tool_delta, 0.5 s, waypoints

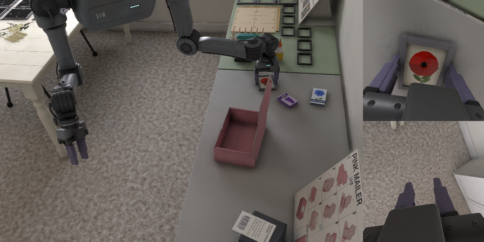R -456 960 865, 8 91 -42, -51 -32 -80, 36. L 286 1115 1411, 0 100 0, 100 0 -2, 79. Base. Camera 1131, -7 68 73, 99 10 0

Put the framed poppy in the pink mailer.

R500500500 L459479430499520507489 B500500500
